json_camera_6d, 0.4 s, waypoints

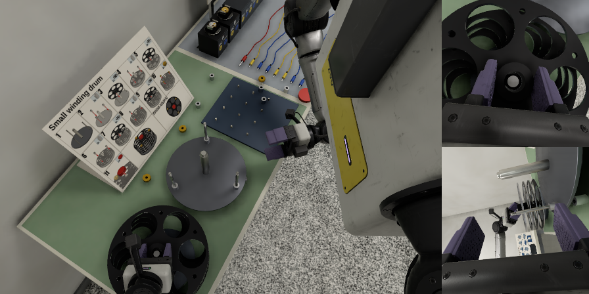R 141 -2 837, -97 24 -1, 10 44 89, 94. L -156 256 708, -1 -29 96, 100 -3 0, 48. Base. Camera 880, -1 -46 -89
{"right": {"position": [0.141, -0.002, 0.837], "rotation": [-0.221, -0.865, 0.450, 0.102, 0.438, 0.893], "gripper": 0.094}, "left": {"position": [-0.156, 0.256, 0.708], "rotation": [-0.028, -0.955, -0.294, 1.000, -0.029, 0.000], "gripper": 0.048}, "base": [0.000, 0.000, 0.000]}

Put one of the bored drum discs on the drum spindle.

{"right": {"position": [0.140, -0.002, 0.836], "rotation": [-0.220, -0.865, 0.451, 0.102, 0.439, 0.892], "gripper": 0.094}, "left": {"position": [-0.144, 0.195, 0.665], "rotation": [-0.028, -0.955, -0.295, 1.000, -0.030, 0.002], "gripper": 0.038}, "base": [0.000, 0.000, 0.000]}
